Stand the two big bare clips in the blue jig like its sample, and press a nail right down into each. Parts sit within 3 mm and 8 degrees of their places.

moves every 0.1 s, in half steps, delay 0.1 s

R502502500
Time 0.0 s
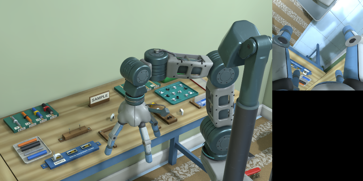C532 R504710511500600500414500449160t500407658i593500658m500593658r407500658e574653535

B505500500
B518500500
R501502506 B533500500
B543500500
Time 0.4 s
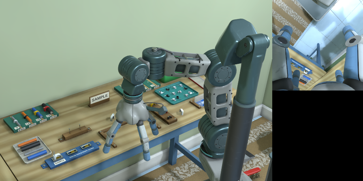C532 R501709514500600500414500449160t500407658i593500658m500593658r407500658e572653538

B543500498
B534500496
B519500496
hold
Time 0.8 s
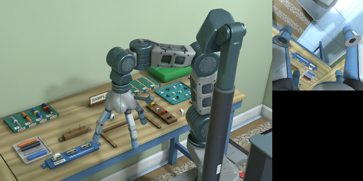C532 R492710528500600500415500448160t500407658i593500658m500593658r407500658e563653552

hold
hold
hold
hold
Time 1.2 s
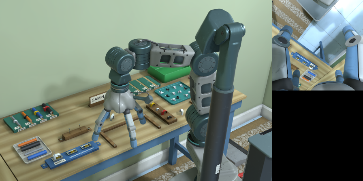C532 R492710529500600500414500448160t500407658i593500658m500593658r407500658e562653554

hold
hold
hold
R502500502 B500500500
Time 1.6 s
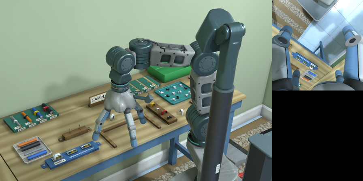C532 R492710529500600500414500448160t500407658i593500658m500593658r407500658e562653554

Ri506500497r494500497
Ri517500491r483500491
Ri519500490r481500490
Ri521500487r479500487
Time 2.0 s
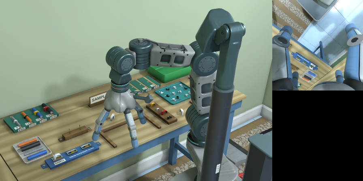C532 R492710529500600500414500448160t500407658i603500653m500593658r397500653e562653554

R501502504i517500488r483500488
hold
Ri506500494r494500494
hold
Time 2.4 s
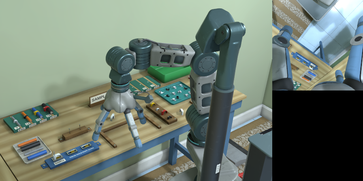C532 R492710529500600500414500448160t500407658i622500640m500593658r378500640e562653554

R504502511t500507500m500493500
R517508530500502500500t500512500m500488500
R531516553500504500500t500511500m500489500e506520499
R545524573500506502500t500511499m500489499e514532501
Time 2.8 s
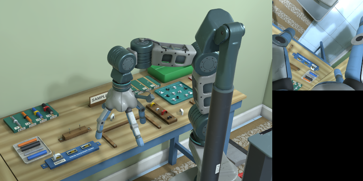C532 R494710532501600500414501449149t500416658i624500638m500585658r376500638e564653554

R555532587500506502500t500511500m500489500e525538497
R557536596500508500500t500511500m500489500
R559538598500508500500t500512500m500489500
R559536600500508500500t500511500m500489500
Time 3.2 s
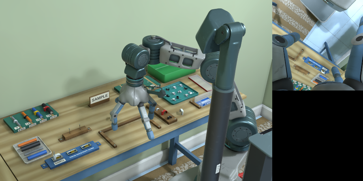C532 R505716550499600501412500453123t500430658i624500638m500572658r376500638e574660554

R559534598500508500500t500511500m500489500
R559534598500508500500t500512500m500489500
R559534598502508500500t500512500m500489500
R559534598502508500500t500512500m500488500
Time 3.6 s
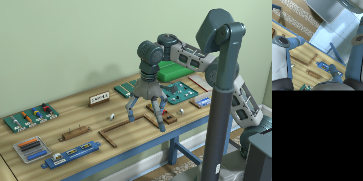C532 R518722570499600501410499457095t500445658i624500638m500559658r376500638e581667555

R557534596502508500500t500512500m500488500
R557534596500508500500t500512500m500488500
R557534596500508498500t500513500m500487500e515526517
R557534598502508498500t500513500m500487500
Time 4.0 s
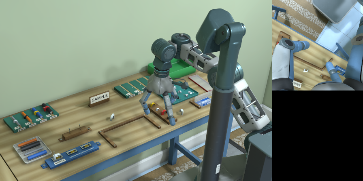C532 R531729590499600502407499462066t500460658i624500638m500545658r376500638e586674561

R558530594504508501500t500513500m500487500
R555532598502508500500t500513500m500487500
R555532598502508500500t500506500m500487500
R556532596502508500500t500503499m500491499e515530529
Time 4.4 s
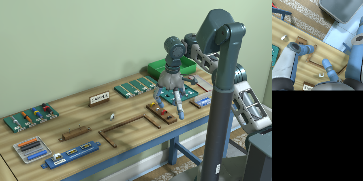C532 R543736611499600503405500468034t500477658i624500638m500529658r376500638e592681570

R557532596502508500500t500508497i499500501m500490496r501500501
R557532596502506500500t500503500i500500499m500496500r500500499
R553532597504506501500t500507497i499500501m500489495r501500501
R549538588504508501500t500498501i501500499m500500501r499500499
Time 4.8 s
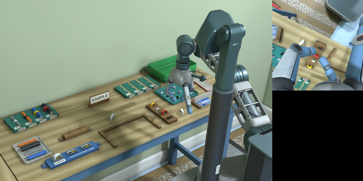C532 R556742631499600503404500473019t500482657i623500639m500520656r377500639e597688580

R541546573
R524552547502504500500
R509554520
R500544502m500501501
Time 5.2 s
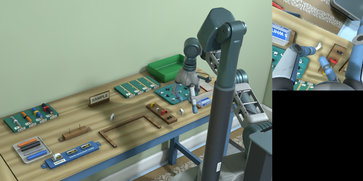C532 R564753644498600504403499477020t500480657i624500638m500519657r376500638e601698589

R498534500
R498522502
R499510504
hold
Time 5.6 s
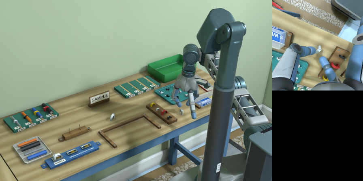C532 R564758644498600505403500476021t500480657i624500638m500520658r376500638e601706590

hold
hold
hold
R502504502
R501506504
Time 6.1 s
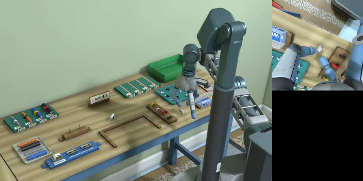C532 R564758644499600505403500476021t500480657i624500638m500520658r376500638e601706590

hold
R502504502
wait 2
R498514500500504500500
R494526499500508500500
